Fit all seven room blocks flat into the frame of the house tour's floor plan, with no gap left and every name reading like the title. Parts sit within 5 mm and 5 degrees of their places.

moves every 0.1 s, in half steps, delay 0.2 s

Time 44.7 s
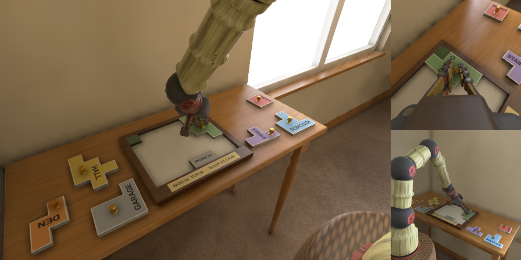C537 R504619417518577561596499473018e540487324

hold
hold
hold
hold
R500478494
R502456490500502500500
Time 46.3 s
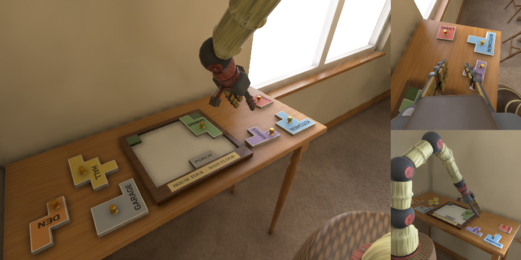C537 R544604421543578545572500431045e554477324

R623504516499544502500
R619510514499542502500
R603526512500534500500
R578538509501526498500
R548548504501518498500
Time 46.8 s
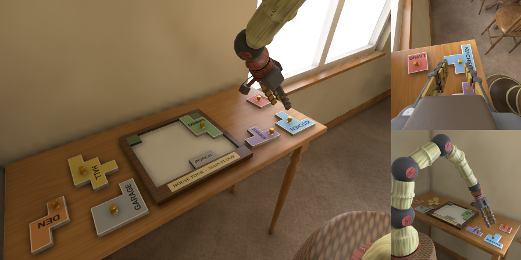C537 R576606425555580524540500409045e562479334

R525550503501510498500
R509542499
R503528499
hold
R501500496
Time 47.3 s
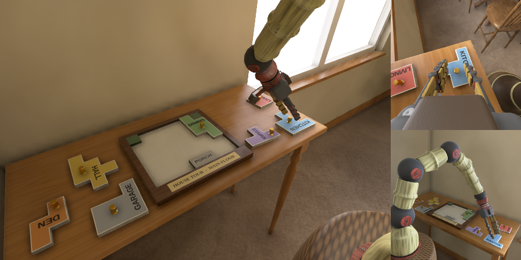C537 R586619427558579518530499404045e564487345

hold
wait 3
R499496497
R500496496
hold
hold
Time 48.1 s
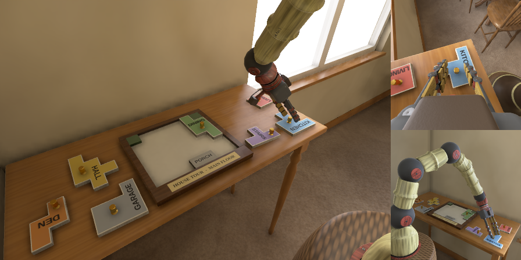C537 R586620427558579518530500405045e564488345

hold
R501500498502500501481
R501506498502500501460
R501506498500500500460
R501504498500500500460
R501502498
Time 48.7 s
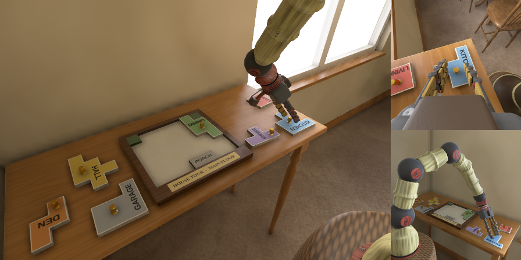C537 R586621426558579518530500405045e564488345

R501500496500500500461
hold
R499496497
hold
hold
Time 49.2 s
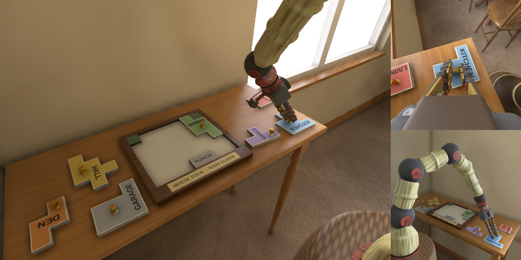C537 R586622426558579518530500405015e564489346

hold
hold
R501474498
R499450497500498500500
R489424496500490500500
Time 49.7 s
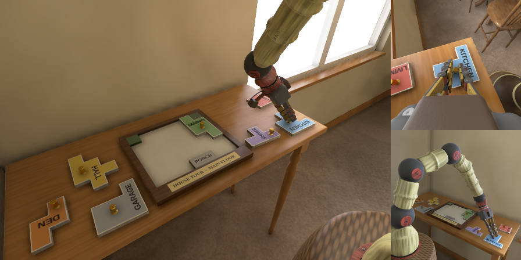C537 R586622426558579518530500405014e564489346

R475416492500480500500
R459432490500466500500
R447460488500454500500
R442484488500448500500
R440492489500446500500
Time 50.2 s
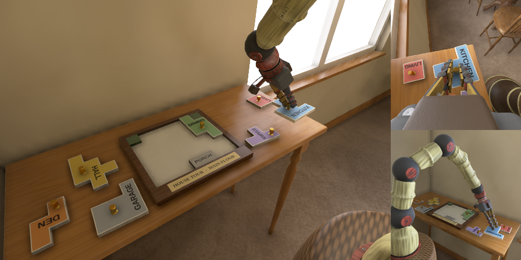C537 R579605425553579529548500412014e565476331

R439496491500448500500
R440496489500448500500
R442496490500446500500
R442496488500446500500
R442496488500448500500
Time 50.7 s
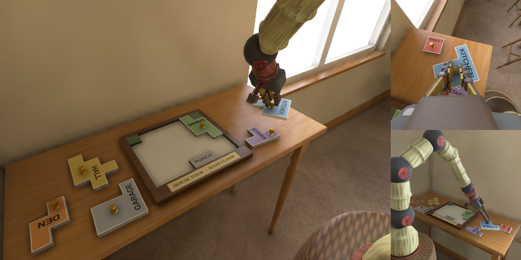C537 R562604423533579551584500446014e566472320

R442496490500448500500
R442496490499448502500
R442496490499446502500
R441494492500446500500
R442496490500448500500
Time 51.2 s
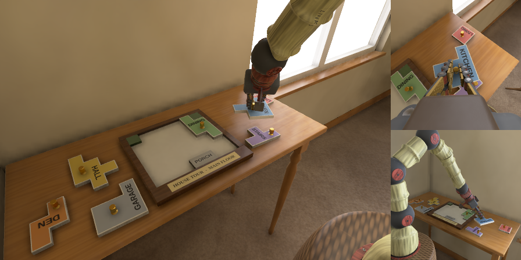C537 R546604421505580560600500492014e569470314

R441496492500448500500
R443496493500446500500
R442494495500446500500e504512512
R443494493499448502500e499510523
R443496493499448502500e497510531
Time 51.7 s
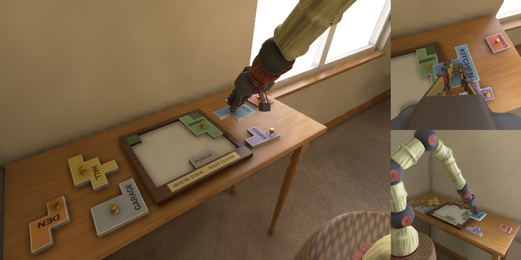C537 R530604419476580555591500541014e571473313

R441494496502446501500e493512536
R442496495502446501500e490514541
R440494494502448501500
R440496494500448500500
R439494496499448502500
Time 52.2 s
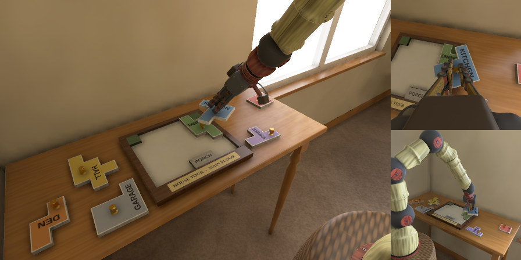C537 R515604417454580538564500577014e570474320

R439496496501448503500
R440496494501446503500
R439496491502446501500
R440496494500448500500
R440500494500450500500
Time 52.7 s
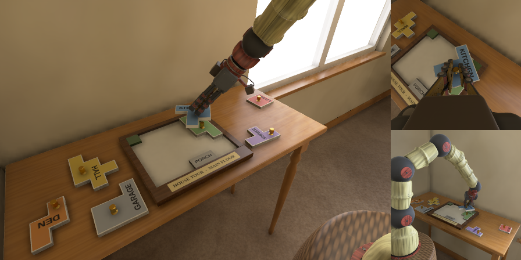C537 R498604415441580508515501599014e563481335

R445508493501452503500
R454524493501460503500
R464536493501470503500
R481536495502484501500
R493528497
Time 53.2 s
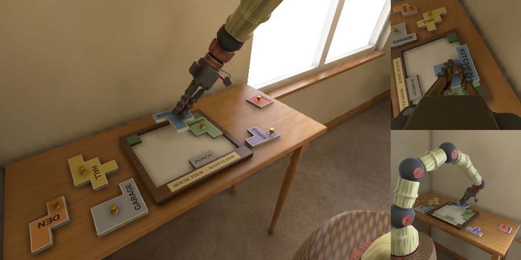C537 R484607415442580484475501597014e556490346

R499514497
R501502496500500500500
hold
hold
R500502494
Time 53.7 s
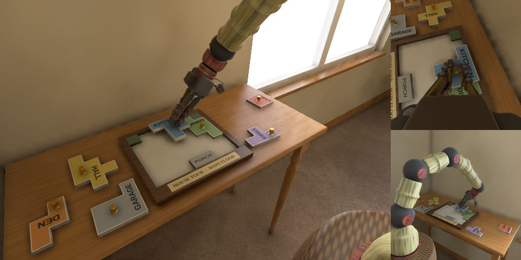C537 R481614414443580480468501595014e553495350

R500506489
R500506489
R500504494
R501506498
R501508498
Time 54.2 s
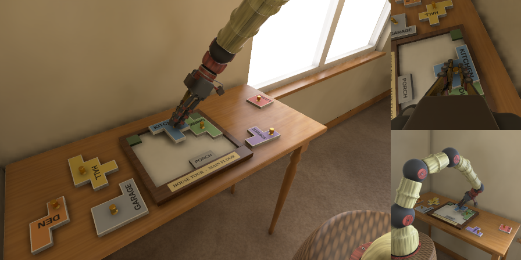C537 R481616413443580480468501595014e553496350

R500510500
R500510500
R500506500
hold
hold
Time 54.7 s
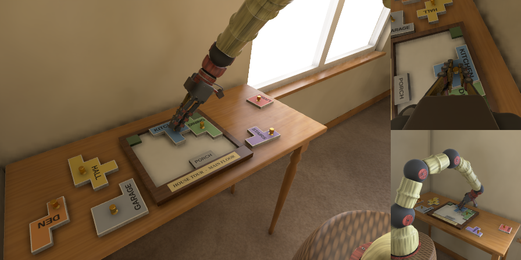C537 R481620413443580480468501595014e552498351

R501496498502500501515
hold
hold
hold
hold
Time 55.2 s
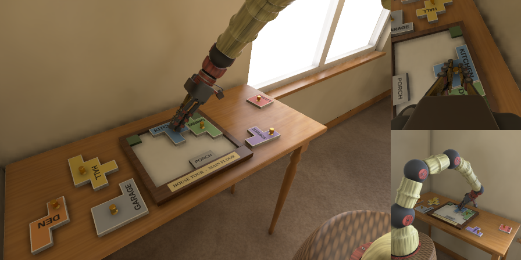C537 R481620413443580480468501595014e552498351

R501496496
hold
hold
hold
R504476500
R514452503
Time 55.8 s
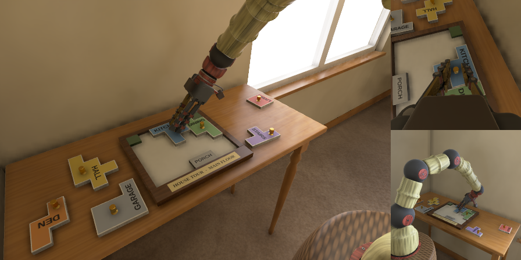C537 R481620413443580480468501595030e552498351

R533432515500506500500
R554430527499514502515
R578444548499520502500
R597470559499524502500
R606490565500528500500
